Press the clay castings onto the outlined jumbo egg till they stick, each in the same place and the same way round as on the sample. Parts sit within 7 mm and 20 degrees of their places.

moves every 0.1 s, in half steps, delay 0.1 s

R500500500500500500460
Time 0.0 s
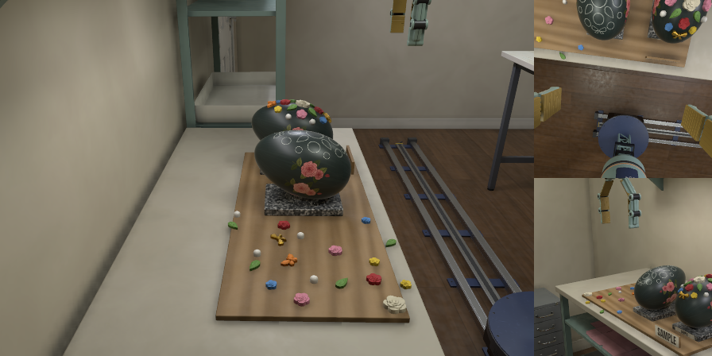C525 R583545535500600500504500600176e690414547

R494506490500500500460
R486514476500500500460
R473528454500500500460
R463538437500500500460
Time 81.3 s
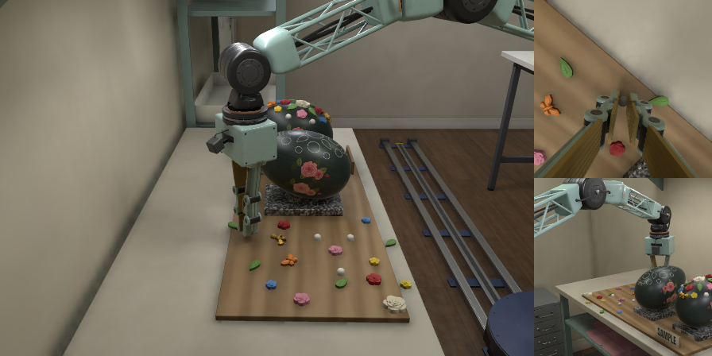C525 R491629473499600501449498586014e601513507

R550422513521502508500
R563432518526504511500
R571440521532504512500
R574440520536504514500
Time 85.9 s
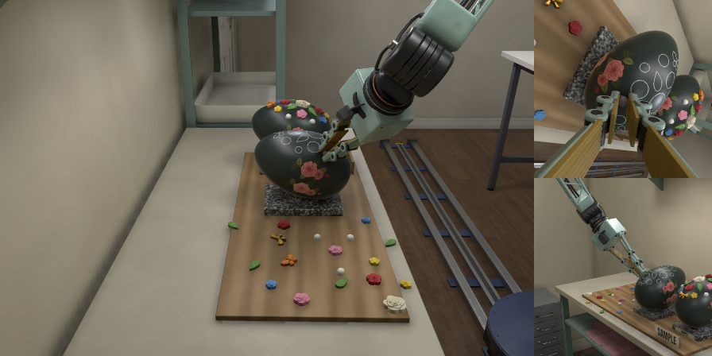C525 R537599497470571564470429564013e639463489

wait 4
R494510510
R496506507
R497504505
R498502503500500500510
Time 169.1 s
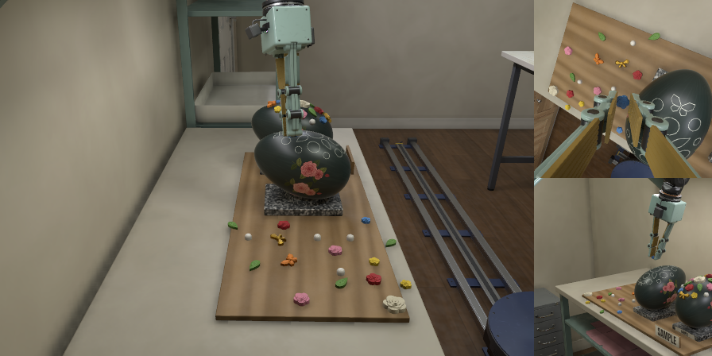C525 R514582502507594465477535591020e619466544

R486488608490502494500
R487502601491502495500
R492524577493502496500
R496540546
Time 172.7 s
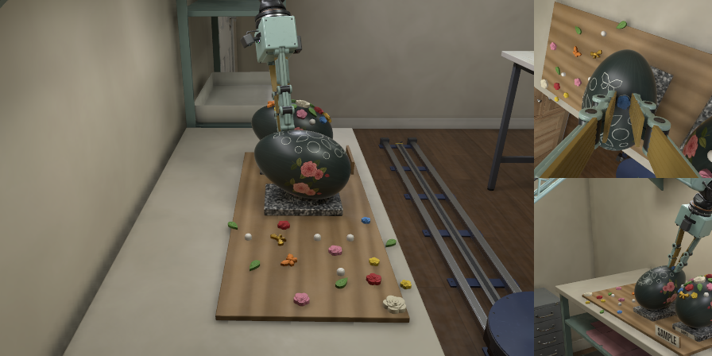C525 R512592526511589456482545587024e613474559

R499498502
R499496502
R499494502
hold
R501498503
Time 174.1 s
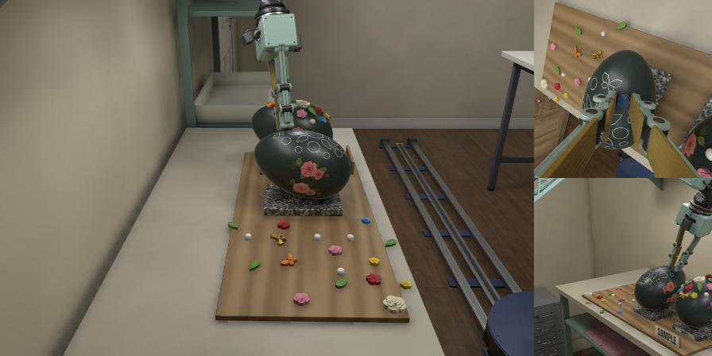C525 R512591526511589456482545587021e613474559

hold
R499498502
R499498502
hold
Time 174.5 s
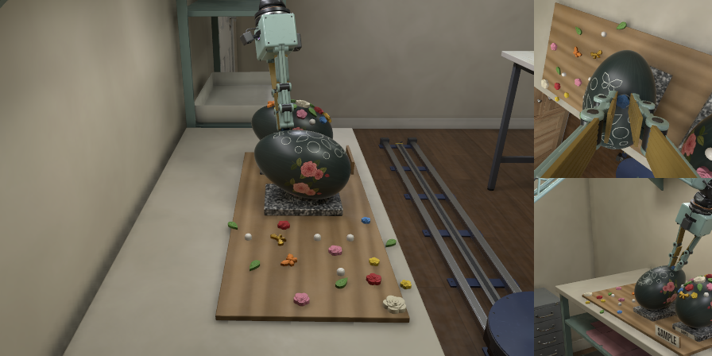C525 R512591526511589456482545587021e613474559

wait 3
R501502498500500500494
hold
R501502498
R500502500500500500510
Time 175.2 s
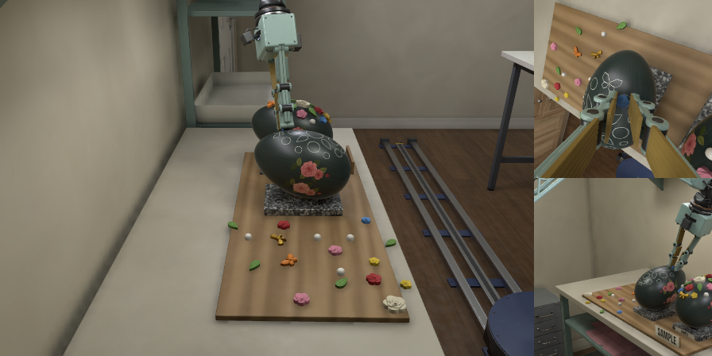C525 R512591526511589456482545587020e613474559

R500502500
hold
hold
hold
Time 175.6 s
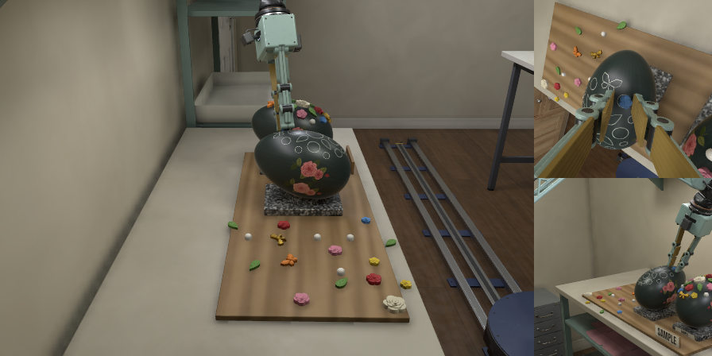C525 R512591526511589456482545587030e613474559

R500498500500500500491
hold
R499496502
hold
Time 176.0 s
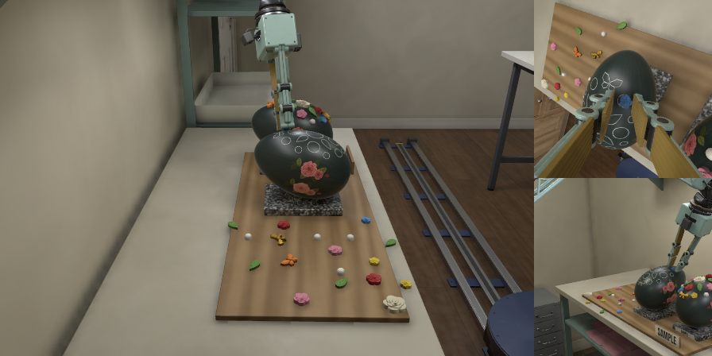C525 R512591526511589456482545587023e613474559

hold
hold
hold
hold
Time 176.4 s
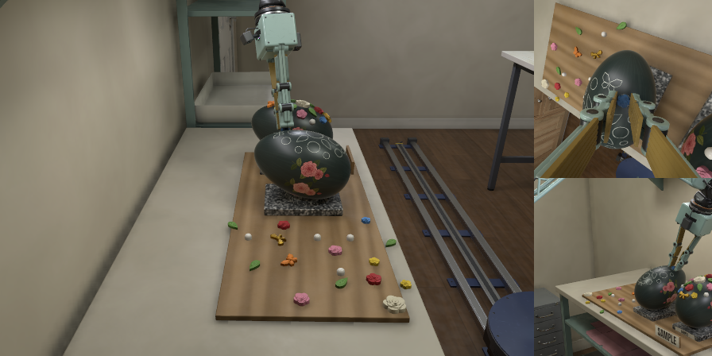C525 R512591526511589456482545587021e613474559

hold
hold
R500502500
R501504498
hold
hold
R501506498
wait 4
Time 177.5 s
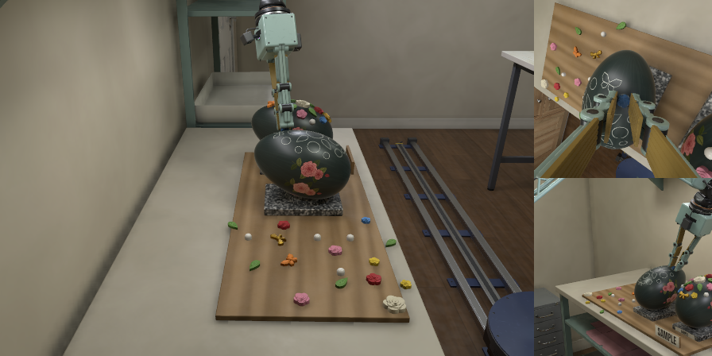C525 R512591526510589456482545588021e613473559

R500506496
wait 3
R502508497
hold
hold
R500506496498500499504
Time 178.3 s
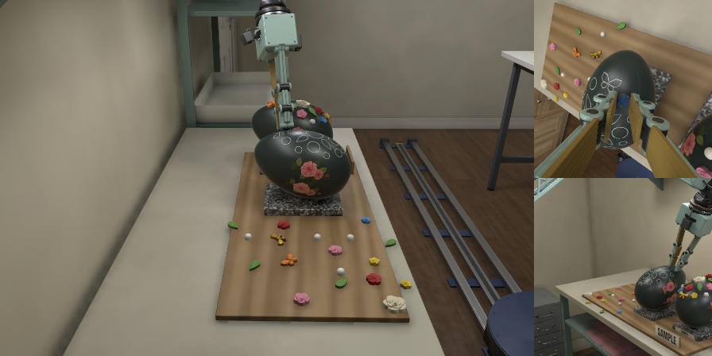C525 R512591526510589456482545588021e614473559

hold
R500508496500500500506
R502506497
R502498501500500500503
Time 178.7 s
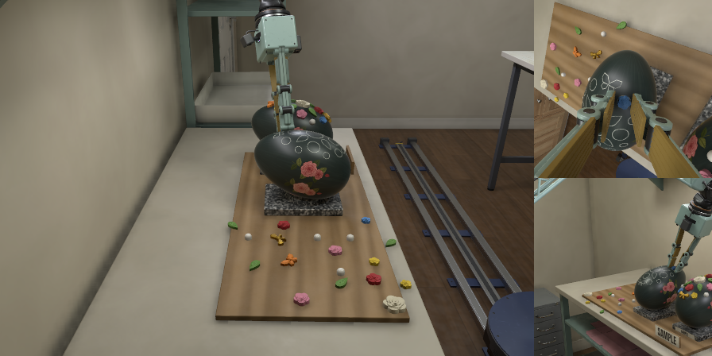C525 R512592525511589456482545587027e613474558

hold
R498500499
hold
hold
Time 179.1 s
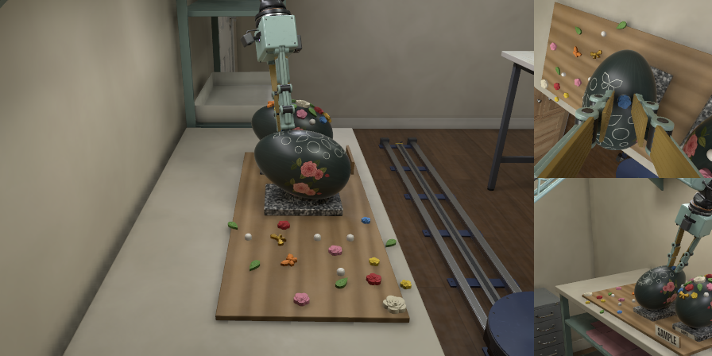C525 R512592526511589456482545587030e613474559

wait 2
R501498503500500500505
hold
R499498502
hold
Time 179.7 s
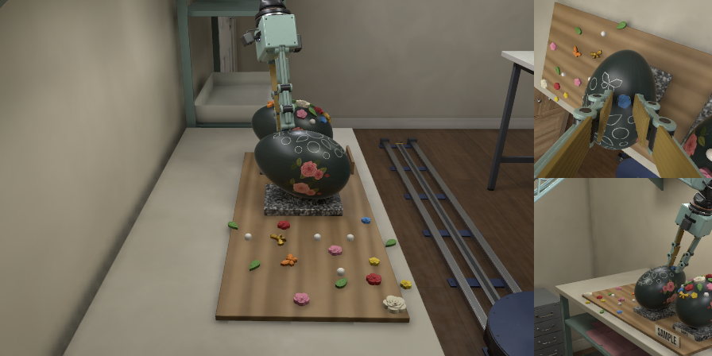C525 R512591526511589456482545587035e613474559

R500500500
hold
hold
R498482508
R495464513500500500490
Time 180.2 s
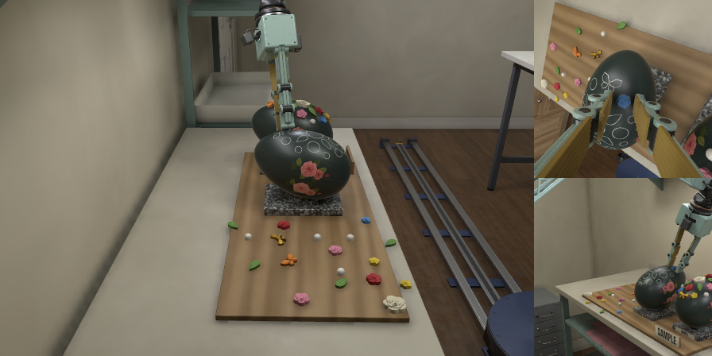C525 R512590526511589456482545587035e614473559

R485448498502500501500
R472446472506500501500
R465464433511498502500
R460490405514498504500
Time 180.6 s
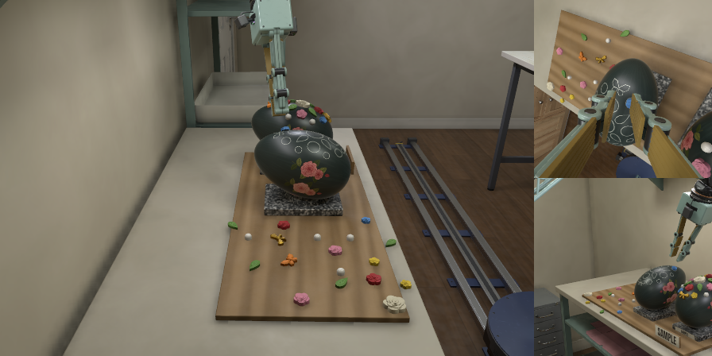C525 R507579521510591460481541589025e613474555

R458516392518498506500
R462530395518498506500
R464544398518498508500
R467560402520496509500
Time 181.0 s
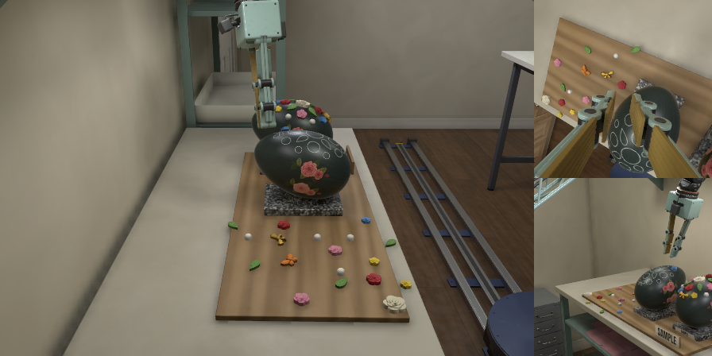C525 R498585499508596473479528593025e607485537

R473570408520496509500
R472580417520498509500
R475588428518498508500
R481594438518498508500
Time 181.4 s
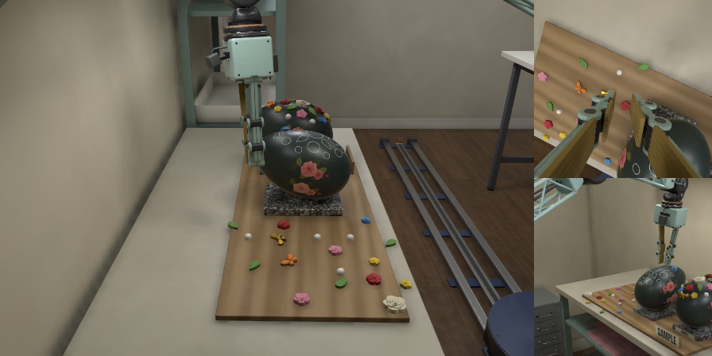C525 R493601482505599487475513596025e602500519

R485600450517498507500
R488600461514498508500
R492590477510498506500
R498574487506498506500
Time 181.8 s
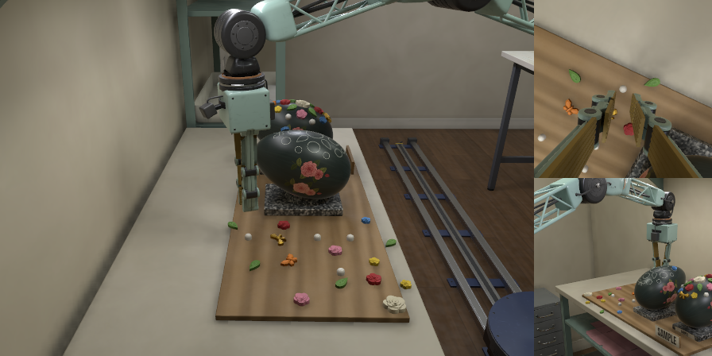C525 R491622474502600498473502596025e600514509

R497552494504500505500
R499534497
R501516498
hold
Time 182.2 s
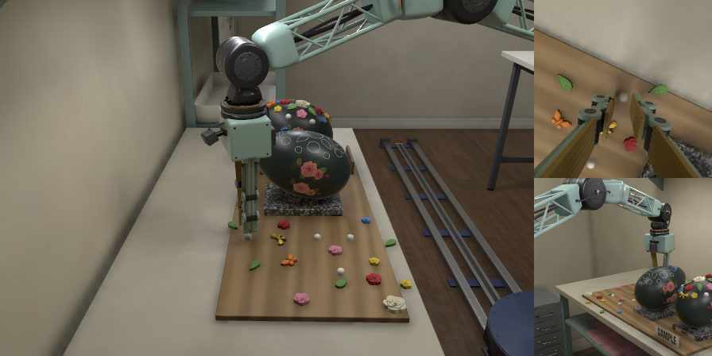C525 R490630473501600500473500596025e599517507

hold
hold
R499512502
R499522502
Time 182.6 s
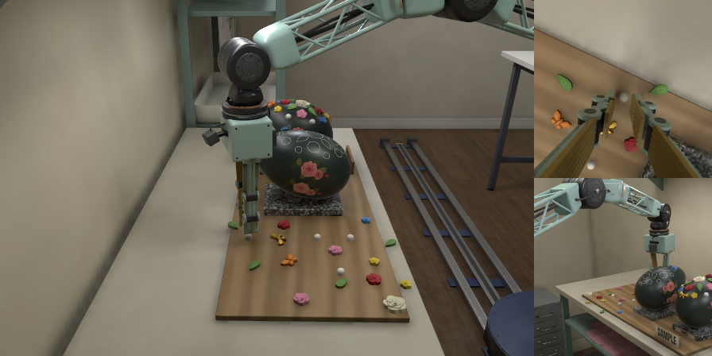C525 R490630473500600500473500596025e599516507

R499526502
R500520500
R500514500
R500512500
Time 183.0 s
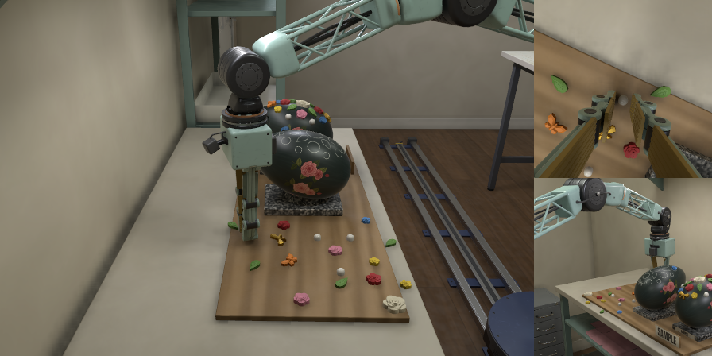C525 R490635473500600500473500596025e599519507

R500506500
hold
R500500500500500500485
hold
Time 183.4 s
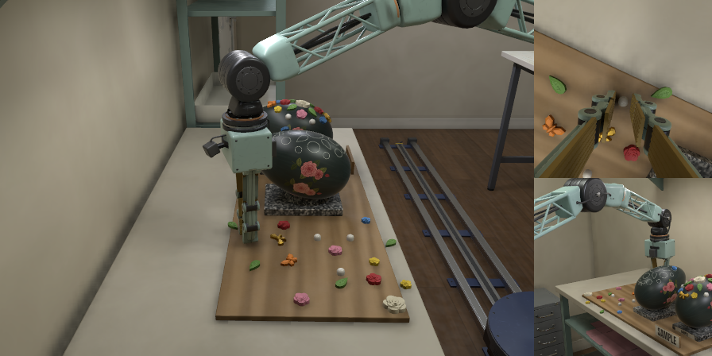C525 R490636473500600500473500596023e599519507

hold
hold
R500498500
R500482500
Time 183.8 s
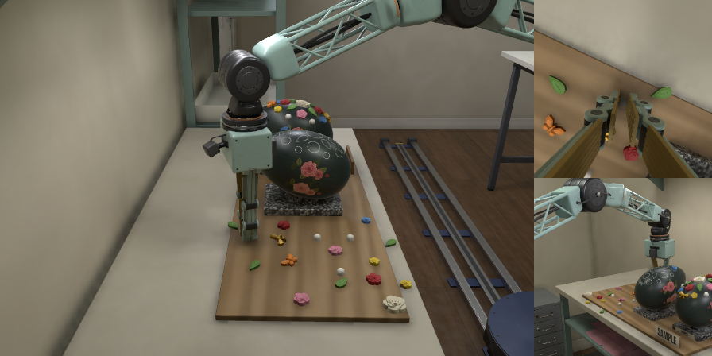C525 R490636473500600500473500596013e599519507

R503462499500500500496
R514438504505498503505
R530424508513496505500
R550422513520496509500
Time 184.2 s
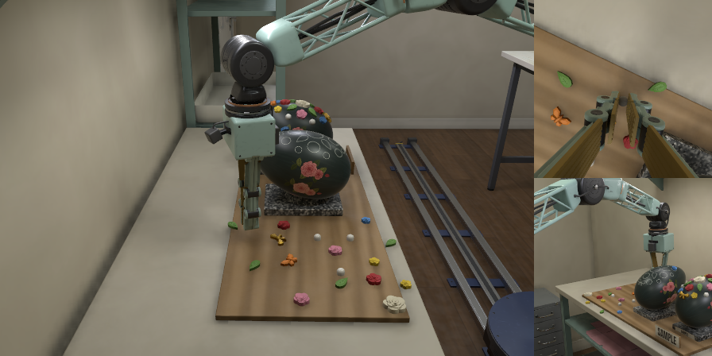C525 R493624474498600503472496596013e603507506

R563432518526496511500
R571438521533494510500
R572442519538492510500
R572446519540494511500
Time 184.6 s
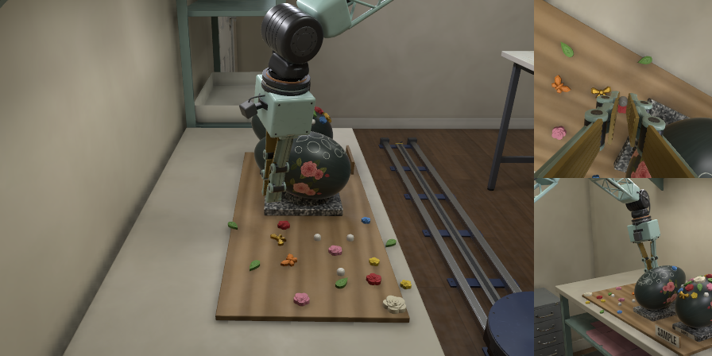C525 R508611478487597522469475592013e619482500

R571450521540494511500
R572452523541494510500
R573452526541496510500
R575454530539498509500
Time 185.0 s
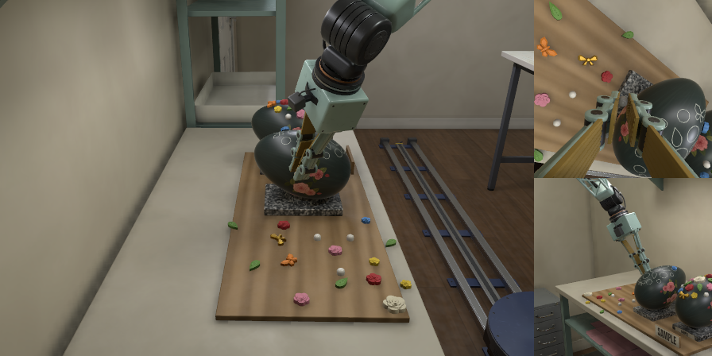C525 R523600483476586546468449580013e633468492

R577456535537498508500
R566468541532498505500
R549484543523500504500
R526504538513502501500
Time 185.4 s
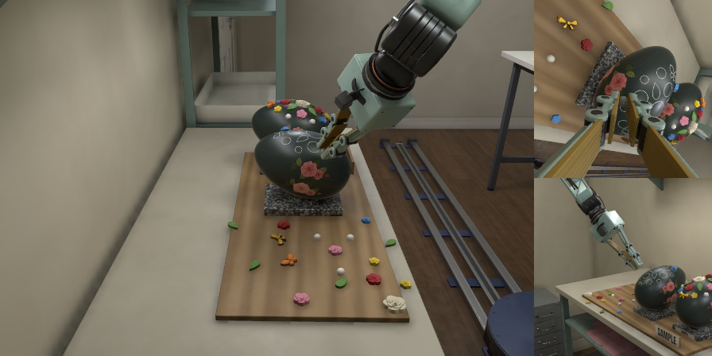C525 R537593491469573561470432567013e643460489

R504514528508502498500
R496514514
hold
hold
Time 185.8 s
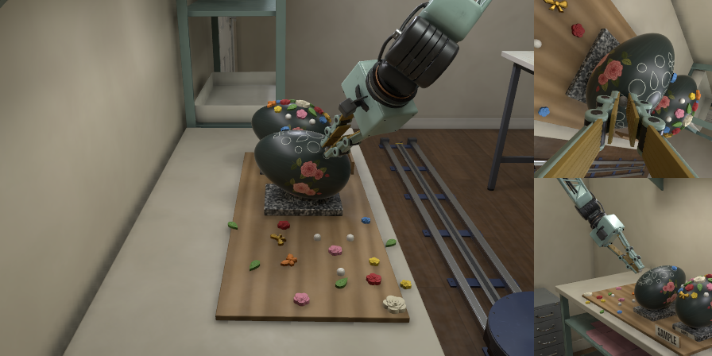C525 R538596494471571564470430564013e641462489

hold
hold
hold
R498506508
R495512513
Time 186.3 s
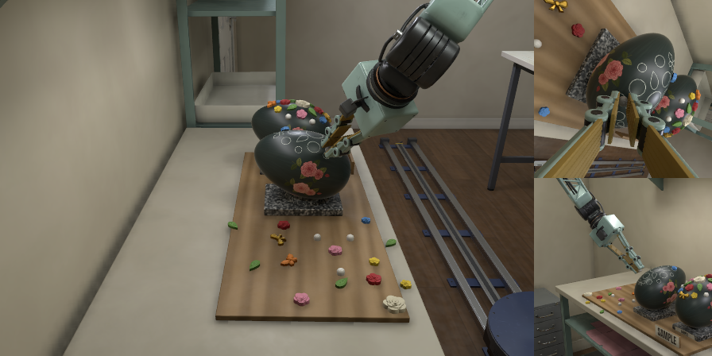C525 R538596495470571564470430564013e641461489

R493512512
R496508507
R497506505
R497506505
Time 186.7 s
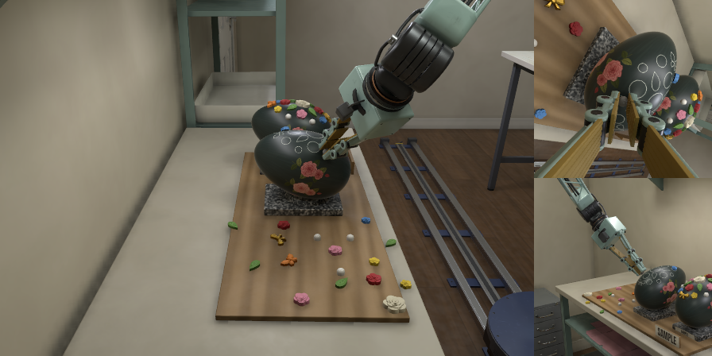C525 R537598497470571564470430564013e640462489

hold
R501502503
hold
hold
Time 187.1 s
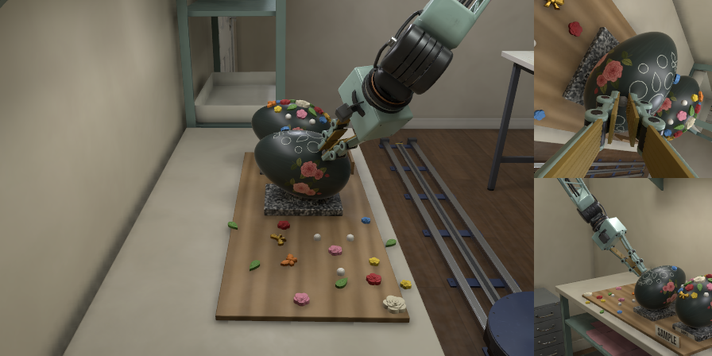C525 R537599497470571564470430564013e640462489

R501500503500502500500
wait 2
R502500501
R500500500500500500510
hold
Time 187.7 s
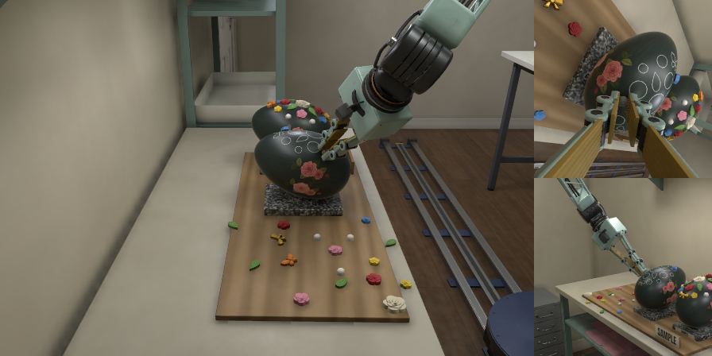C525 R537599497470571564470430564013e639462490

R502498501
hold
hold
R498500499500500500492
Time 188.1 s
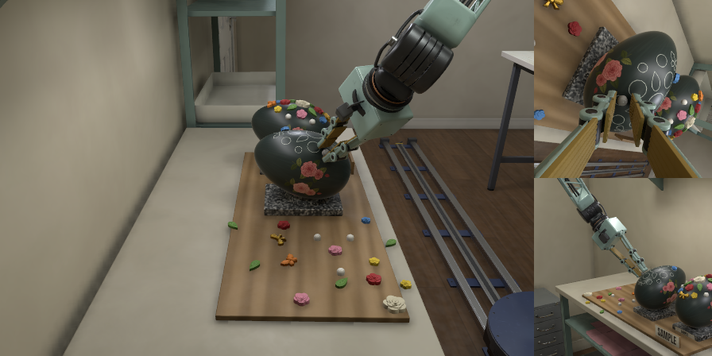C525 R537598497470571564470430565023e640462490

hold
R500500500
hold
hold
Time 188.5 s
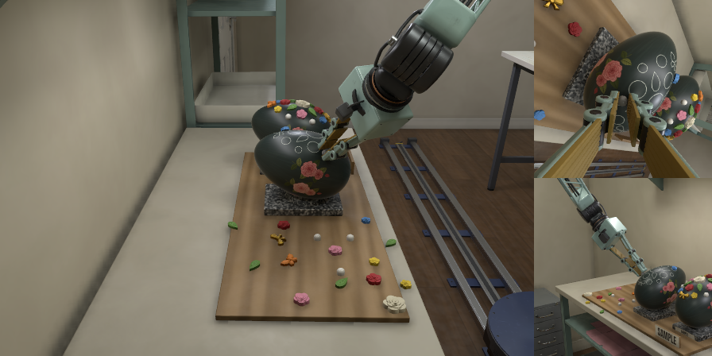C525 R537598497470571564470430564015e640462490

hold
R501498498
R502496497
R502496497
R502496497
hold
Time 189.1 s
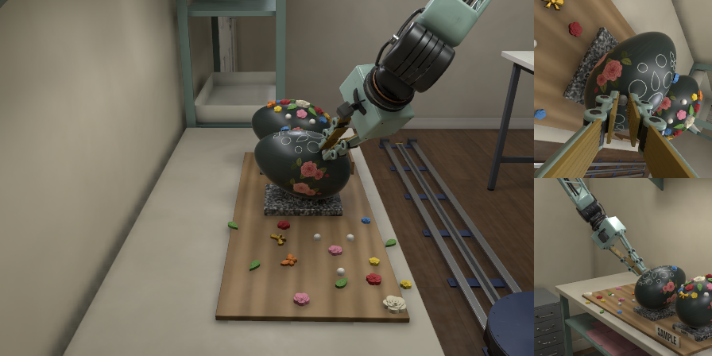C525 R537598496470571564470430565015e640462489

hold
hold
R500500500500500500505
hold
hold
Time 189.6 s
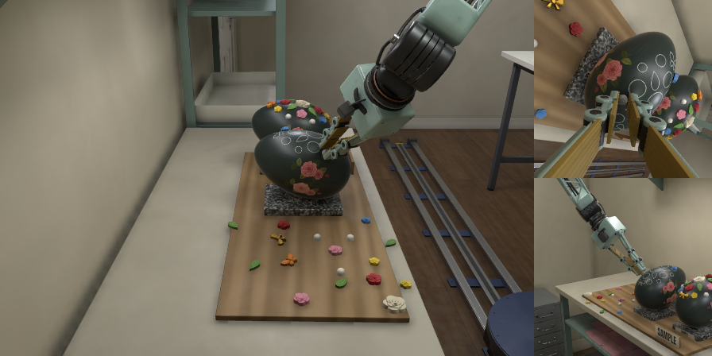C525 R537597496470571564470430565018e640462489

R500502500
hold
hold
hold
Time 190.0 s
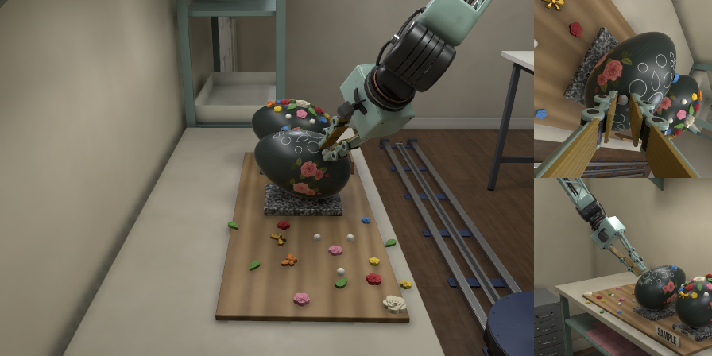C525 R537598496470571564470430565020e640462489

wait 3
R504488489
R510474476500500500507
R515468451498498496500
R514474432493498492500
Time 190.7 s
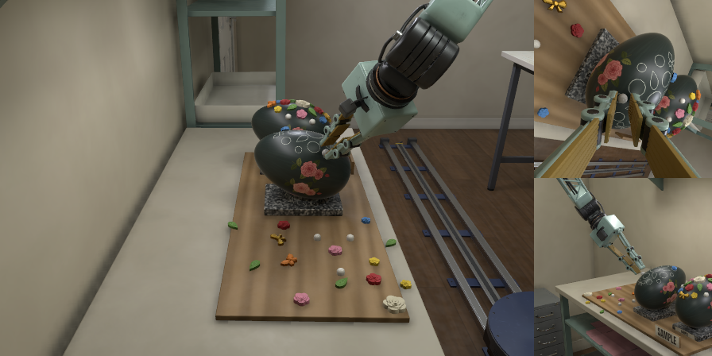C525 R539594493470571563470430565020e643460488

R510496415486496487500
R502518409480492483500
R496534407477488480500
R494540411474488478500
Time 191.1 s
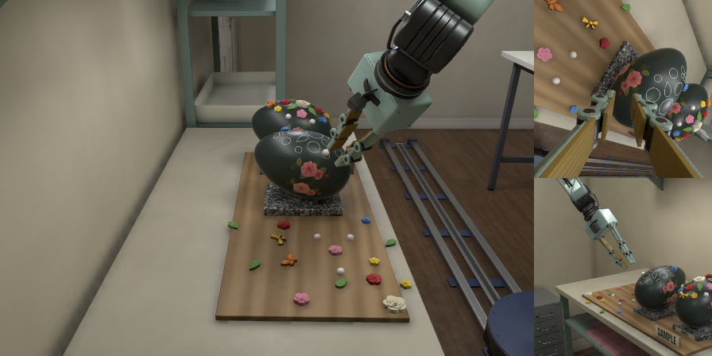C525 R540594474475580554460441570027e643463483

R493542417471486478500
R491542423468486479500
R492544426465486480500
R489546427467484481500
